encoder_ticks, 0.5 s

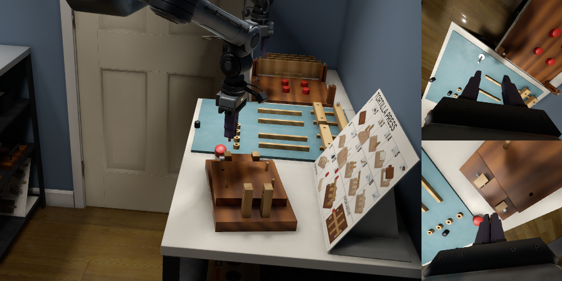R joints 89 36 -116 106 -64 -7 -13, 427 -182 120, 0 1 -100, -14 -99 -1, 7. L joints 99 63 -114 118 -74 -3 88, 399 329 201, 0 0 -100, 82 57 0, 46. Torso joints 686. Base. Camera 684 -1498 759, -21 87 -45, 96 26 5
3061,2453,728,3255,1317,1963,1897,7,3178,2765,753,3388,1202,2010,3052,46,686,0,0,2048

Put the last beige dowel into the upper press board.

3085,2598,686,3236,1347,1979,1748,0,3172,2763,750,3384,1208,2005,3049,46,691,0,0,2048
